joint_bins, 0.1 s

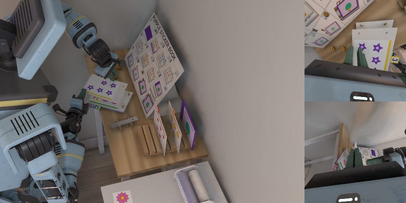R joints 27 12 -57 114 -30 -20 131, 388 117 888, 68 74 0, 4 -4 100, 2. L joints 125 24 -110 104 -105 73 16, 532 96 929, 33 6 -94, -86 -38 -33, 13. Torso joints 431. Base. Camera -68 -1040 2154, 40 55 -73, 83 -55 4

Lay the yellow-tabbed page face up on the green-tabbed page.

126 126 130 125 127 132 129 0 128 128 128 128 128 128 128 31 128 128 128 128
